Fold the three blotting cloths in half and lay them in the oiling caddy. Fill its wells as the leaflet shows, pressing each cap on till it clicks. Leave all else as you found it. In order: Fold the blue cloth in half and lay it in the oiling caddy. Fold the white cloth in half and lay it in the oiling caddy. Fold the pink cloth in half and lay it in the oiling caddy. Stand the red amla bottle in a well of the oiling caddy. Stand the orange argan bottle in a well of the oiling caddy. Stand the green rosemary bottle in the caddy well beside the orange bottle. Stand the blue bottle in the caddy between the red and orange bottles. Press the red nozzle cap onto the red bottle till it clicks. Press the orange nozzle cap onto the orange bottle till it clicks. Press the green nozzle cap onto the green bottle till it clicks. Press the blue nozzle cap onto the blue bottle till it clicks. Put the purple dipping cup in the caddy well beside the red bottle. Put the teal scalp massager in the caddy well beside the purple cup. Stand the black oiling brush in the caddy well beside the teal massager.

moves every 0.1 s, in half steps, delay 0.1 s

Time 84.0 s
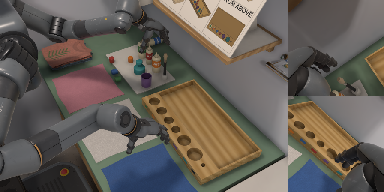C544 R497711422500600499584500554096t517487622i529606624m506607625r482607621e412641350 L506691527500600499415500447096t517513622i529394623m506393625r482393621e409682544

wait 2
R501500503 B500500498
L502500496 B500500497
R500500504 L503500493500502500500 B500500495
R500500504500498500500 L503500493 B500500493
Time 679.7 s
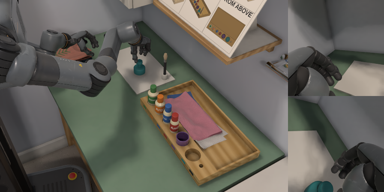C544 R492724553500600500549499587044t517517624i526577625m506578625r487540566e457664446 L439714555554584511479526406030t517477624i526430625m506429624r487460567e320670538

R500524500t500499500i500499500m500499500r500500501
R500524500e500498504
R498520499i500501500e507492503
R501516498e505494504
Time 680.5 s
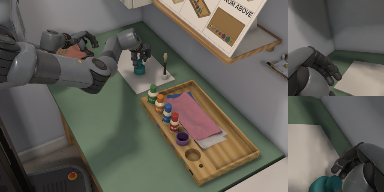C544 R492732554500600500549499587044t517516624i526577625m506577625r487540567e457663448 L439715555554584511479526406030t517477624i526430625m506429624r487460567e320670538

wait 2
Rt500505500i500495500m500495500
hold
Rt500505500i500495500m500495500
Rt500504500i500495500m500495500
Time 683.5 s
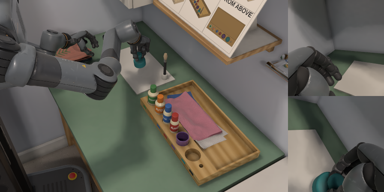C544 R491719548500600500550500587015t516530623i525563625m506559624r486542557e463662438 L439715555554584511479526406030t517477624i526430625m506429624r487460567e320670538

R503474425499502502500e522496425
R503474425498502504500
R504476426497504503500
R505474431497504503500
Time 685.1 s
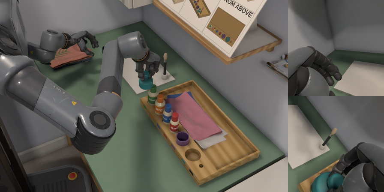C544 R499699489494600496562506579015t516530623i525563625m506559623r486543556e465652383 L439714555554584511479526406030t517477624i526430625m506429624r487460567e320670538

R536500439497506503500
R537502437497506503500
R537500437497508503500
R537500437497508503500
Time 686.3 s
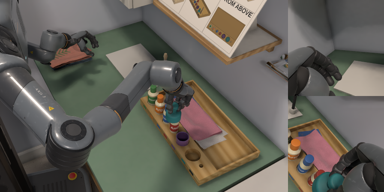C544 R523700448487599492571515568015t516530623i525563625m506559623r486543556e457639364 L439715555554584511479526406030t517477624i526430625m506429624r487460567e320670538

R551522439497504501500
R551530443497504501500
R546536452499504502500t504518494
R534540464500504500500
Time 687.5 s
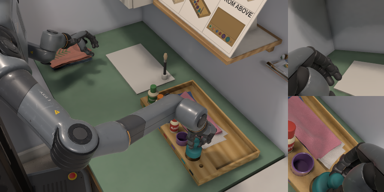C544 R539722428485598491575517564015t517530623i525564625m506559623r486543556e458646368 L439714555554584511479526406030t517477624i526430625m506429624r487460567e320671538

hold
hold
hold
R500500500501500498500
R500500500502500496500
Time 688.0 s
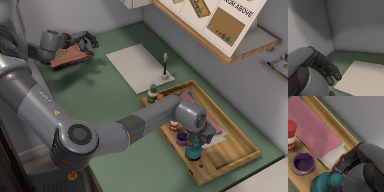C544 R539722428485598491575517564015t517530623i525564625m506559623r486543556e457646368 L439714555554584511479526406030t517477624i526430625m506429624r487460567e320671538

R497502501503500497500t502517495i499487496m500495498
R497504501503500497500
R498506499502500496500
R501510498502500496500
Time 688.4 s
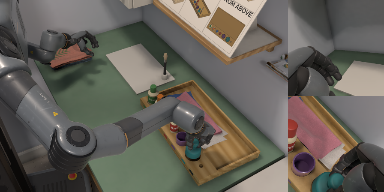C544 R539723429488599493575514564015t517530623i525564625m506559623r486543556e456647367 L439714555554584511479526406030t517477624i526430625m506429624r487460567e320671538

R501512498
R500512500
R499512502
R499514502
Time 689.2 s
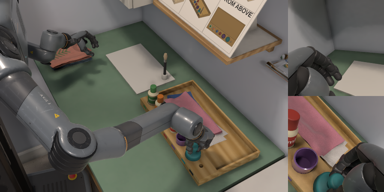C544 R539729429489599494575513564015t517530623i525564625m506559623r486543556e456650368 L439714555554584511479526406030t517477624i526430625m506429624r487460567e320671538

R500512500
R500512500
R500510500
R500506500
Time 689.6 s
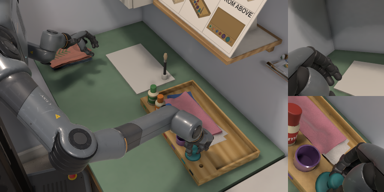C544 R539731428489599494575513564015t517530623i525563625m506559623r486543556e456651369 L439714555554584511479526406030t517477624i526430625m506429624r487460567e320671538

R500504500
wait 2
Rt501509498i500494498m500498499
R498502499t500501500i500500501m500500501
R498500499t500499500i500501500m500501500
Rt500499500i500502500m500502500
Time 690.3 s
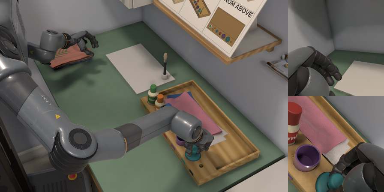C544 R539732429489599494575512564015t517529623i525563624m506558623r486543556e456651370 L439714555554584511479526406030t517477624i526430625m506429624r487460567e320671538

Rt500498499i500502499m500503499
R500498500t500497500i500503500m500503500
Rt500492500i501508500m500512501r500499504
R502494501t500488500i501512500m500516501r500499505
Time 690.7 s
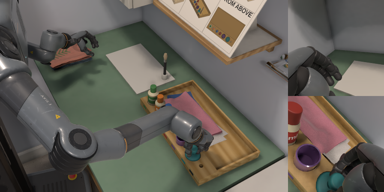C544 R539732428489599494575513564020t517527623i525566624m506561623r486543556e456651369 L439714555554584511479526406030t517477624i526430625m506429624r487460567e320671538

R500490500t500490500m500514501r500500506
R500484500r500499506
R500462500r500499505e503476488
R503442503
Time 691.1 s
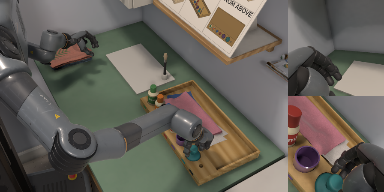C544 R539730429489599494575513564045t517516623i526578625m506577624r487542563e456650369 L439714555554584511479526406030t517477624i526430625m506429624r487460567e320671538

R511452515503498497500r500499502
R522472535504496495500
R537486556505496493500
R548490574505498493500
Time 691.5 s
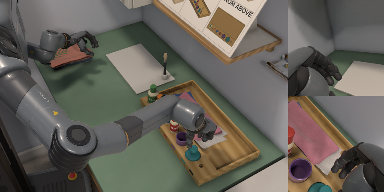C544 R541720431491599495575510565046t517515623i526578625m506577624r487540566e458647369 L439714555554584511479526406030t517477624i526430625m506429624r487460567e320671538

R544494581505498493500
R538494581504496491500
R523496575503498493500
R511498567504498495500
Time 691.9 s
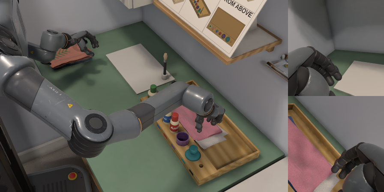C544 R550719447495600498574505567046t517515623i526578625m506577624r487540566e465651382 L439715555553584511479526406030t517477624i526430625m506429624r487460567e320671538

R502502568502498494500
R499504571
R493506575502500496500e510508543
R490504578503498497500
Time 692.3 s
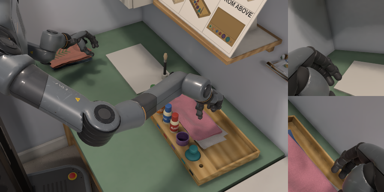C544 R553719465499600500573501569046t517515623i526578625m506577624r487540566e468654392 L439714555554584511479526406030t517477624i526430625m506429624r487460567e320671538

R487506579503498497500
R482506579502500496500
R479506578502500496500
R477506577502498496500
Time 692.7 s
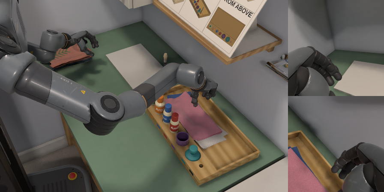C544 R550720483501600502572498569046t517515623i526578625m506577624r487540566e470656403 L439714555554584511479526406030t517477624i526430625m506429624r487460567e320670538

R475506576502498496500
R474506574503498497500
R473506571
R471504570501500498500
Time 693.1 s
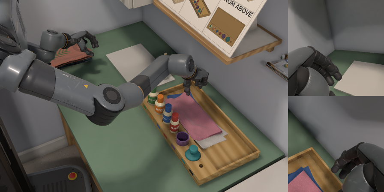C544 R546721498503600503571496570046t517515623i526578625m506577624r487540566e469659414 L439714555554584511479526406030t517477624i526430625m506429624r487460567e320670538

R470504568e494502545
R468504567
R467504569
R465504568
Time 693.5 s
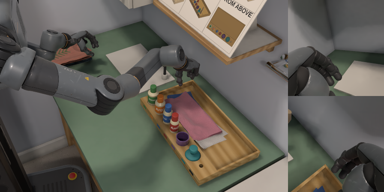C544 R539723515504600504571495570046t517515623i526578625m506577624r487540566e468660424 L439714555554584511479526406030t517477624i526430625m506429624r487460567e320670538

R464502567
R463502563
R476502538
hold
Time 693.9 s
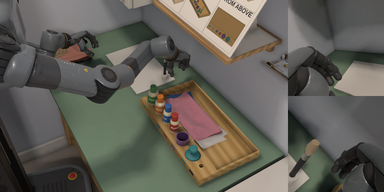C544 R531724530503600504571495570046t517515623i526578625m506577624r487540566e464660436 L439714555554584511479526406030t517477624i526430625m506429624r487460567e320670538

hold
hold
hold
hold
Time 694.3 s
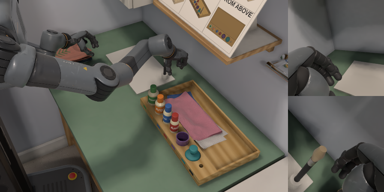C544 R530724531504600504571495570046t517515623i526578625m506577624r487540566e464660437 L439714555554584511479526406030t517477624i526430625m506429624r487460567e320670538

R497500503i500499500
R495500507t501506500i500498500m500498500
R492502510t500502500
R489500511t500503500
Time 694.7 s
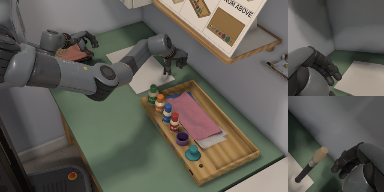C544 R529724532504600504571495570045t517516623i526578625m506577624r487540566e463661438 L439714555554584511479526406030t517477624i526430625m506429624r487460567e320670538

R485500515t500510499i500495499m500495499r500500498
R482500518t500501500i500499500m500500501r500500501
R482500518t501507500i500496500m500496500r500500499
R482500518t500496501i500500501m500501501r500500501
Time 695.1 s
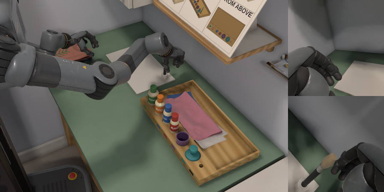C544 R527724535504600504571495570035t517522623i526574624m506574624r487540566e462661440 L439714555554584511479526406030t517477624i526430625m506429624r487460567e320670538

R482500518
R482498518i500501500
R482498517
R486500514
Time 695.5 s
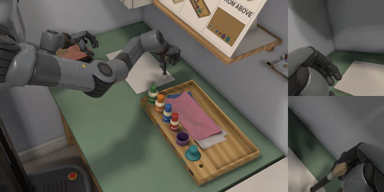C544 R522724539504600504571495570037t517520624i526574625m506574625r487540566e461661442 L439714555554584511479526406030t517477624i526430625m506429624r487460567e320670538

R490500509
R493500506
hold
hold
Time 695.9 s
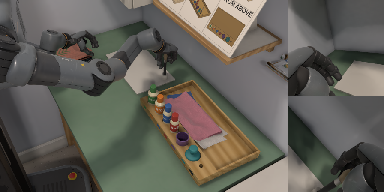C544 R520724542504600504571495570038t517520624i526574625m506574625r487540566e460661444 L439714555554584511479526406030t517477624i526430625m506429624r487460567e320670538

R500500500
hold
Rt500504500i500498500m500497500
Rt500506500i500495500m500495500
Rt500506500m500495500
Rt500505500i500495500m500494500
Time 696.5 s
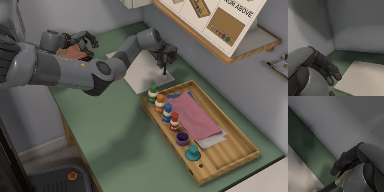C544 R520724542504600504571495570031t517524624i526571625m506571625r487540566e460661444 L439714555554584511479526406030t517477624i526430625m506429624r487460567e320670538

Rt500505500i500495500m500494500
Rt500504500m500494500
Rt500504500i500495500m500494500
Rt500505500i500495500m500494500
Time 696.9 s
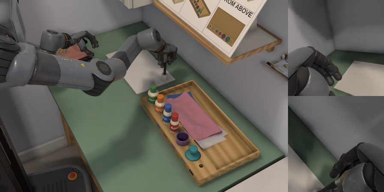C544 R520724542504600504571495570019t517529624i525566625m506564625r487540566e460661444 L439714555554584511479526406030t517477624i526430625m506429624r487460567e320670538

Rt500505500i500495500m500494500
Rt500505500i500495500m500494500
Rt500505500i500495500m500494500
Rt500505500i500495500m500494500
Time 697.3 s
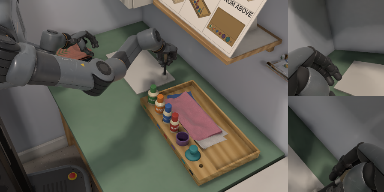C544 R520724542504600504571495570007t517534624i525560625m506557625r487540566e460661444 L439714555554584511479526406030t517477624i526430625m506429624r487460567e320670538

Rt500501500i499495500
Rt500504498i500498499m500498498
Rt501509496i500497498m500497497r500500498
Rt501514495i500497498m500497497r500500497
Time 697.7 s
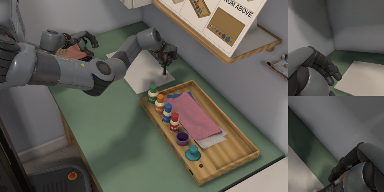C544 R520724542504600504571495570004t517534624i524557625m506553625r487540566e460661444 L439714555554584511479526406030t517477624i526430625m506429624r487460567e320670538

Rt501512496i500496498m500496498
Rt501510497i500495498r500500497
Ri499494498r500500497
hold
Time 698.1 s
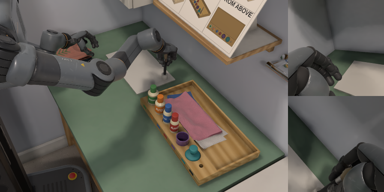C544 R520724542504600504571495570002t517538623i525559624m506553624r487540563e460661444 L439714555554584511479526406030t517477624i526430625m506429624r487460567e320670538

Rr500500497
hold
R500498500
R500494500r500501498
R500492500e509494495
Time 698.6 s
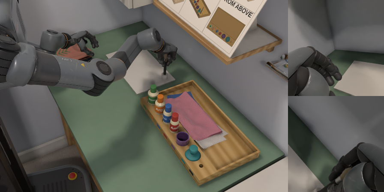C544 R520724542504600504571495570002t517537623i525559624m506553624r487540559e460661444 L439714555554584511479526406030t517477624i526430625m506429624r487460567e320670538

R500490500
R500488500r500501499
R501486498
R500484500
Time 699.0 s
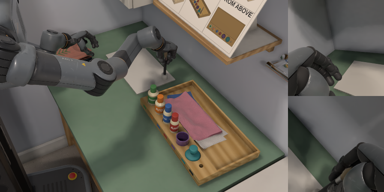C544 R520722542504600504571495570002t517537623i525559624m506553624r487541558e461661443 L439714555554584511479526406030t517477624i526430625m506429624r487460567e320671538

R500484500
R500486500
R498488499
R498488499
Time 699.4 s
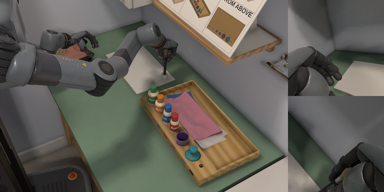C544 R520719542504600504571495570002t517537623i525559624m506553624r487542557e462660442 L439714555554584511479526406030t517477624i526430625m506429624r487460567e320671538

R501490498
R500492500
R500494500
hold
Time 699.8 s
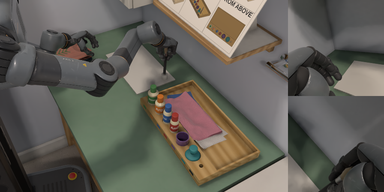C544 R520716542504600504571495570002t517537623i525559624m506553624r487542557e463660441 L439714555554584511479526406030t517477624i526430625m506429624r487460567e320671538

hold
hold
R498496490
R495490481
R493484469
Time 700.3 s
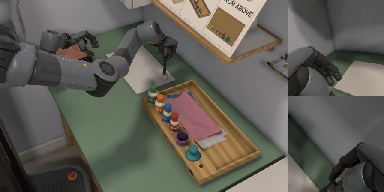C544 R520716542504600504571495570002t517537623i525559624m506553624r487542557e463660440 L439714555554584511479526406030t517477624i526430625m506429624r487460567e320671538

R493480458
R496484446
R501486440
R508490438500502500500
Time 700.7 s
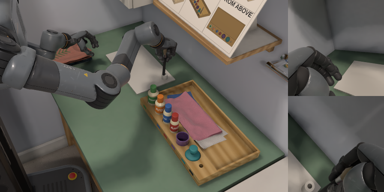C544 R518712532504600504571494570002t517537623i525559624m506553624r487542557e465662429 L439714555554584511479526406030t517477624i526430625m506429624r487460567e320671538

R513494438500504500500e505502441
R516496435500504500500t502508498i499493498m500498499r500501499e505498441
R520498435500504500500
R523498434502504501500
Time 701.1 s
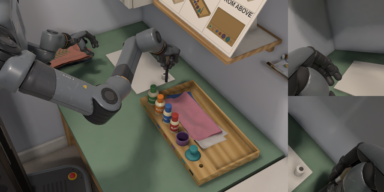C544 R521710518505600504573494568002t517537623i525558625m506553624r487542557e466663415 L439714555554584511479526406030t517477624i526430625m506429624r487460567e320670538

R526498433502504501500
R526498433500504500500
R527498433500504500500
R527500433500504500500
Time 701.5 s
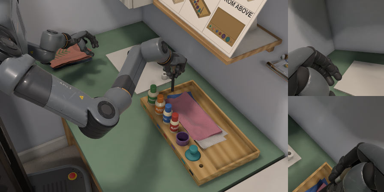C544 R526710503505600505575493566002t517537623i525558625m506553624r486543556e465663403 L439714555554584511479526406030t517477624i526430625m506429624r487460567e320670538

R529498434500504500500
R529500436e499484456
R529498436500504500500e498482458
R530498437500504500500
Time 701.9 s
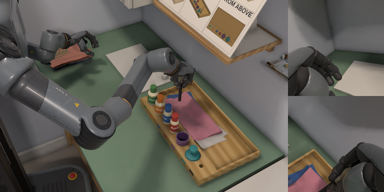C544 R532709488506600505577492564002t517537623i525558625m506553624r486543556e464661393 L439714555554584511479526406030t517477624i526430625m506429624r487460567e320671538

R532500438500504500500
R535498436500504500500
R535498436500504500500
R533500436500504500500
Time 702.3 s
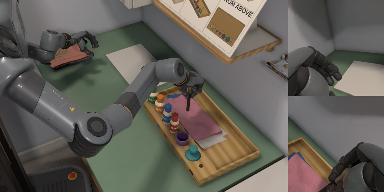C544 R539709474506600505579492561002t517537623i525558625m506553624r486543556e462658385 L439714555554584511479526406030t517477624i526430625m506429624r487460567e320670538

R533500436500504500500
R531498439
R531498439501504498500
R530500439
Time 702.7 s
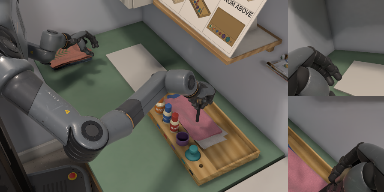C544 R546709460506600505580492559002t517537623i525558625m506553624r486543556e461655379 L439714555554584511479526406030t517477624i526430625m506429624r487460567e320670538

R525500439500504500500
R524500436500504500500t500509497e495478476
R521500433500504500500
R516500429502504501500
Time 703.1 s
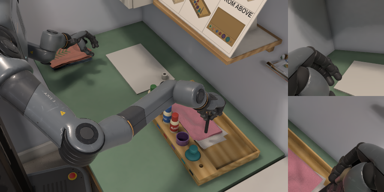C544 R552709448507600506582491557002t517537623i525558625m506553624r486543556e460651374 L439714555554584511479526406030t517477624i526430625m506429624r487460567e320670538

R510502422
R503502419500504500500
R494504426
R479506440501502498500
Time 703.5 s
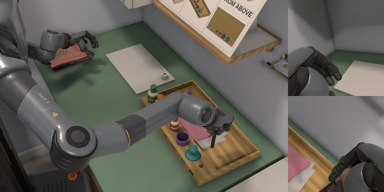C544 R555709429507600506583491555002t516537623i524558625m506553624r486543556e456647367 L439714555554584511479526406030t517477624i526430625m506429624r487460567e320670538

R467508454
R459512468500502500500
R461516480
R474520489
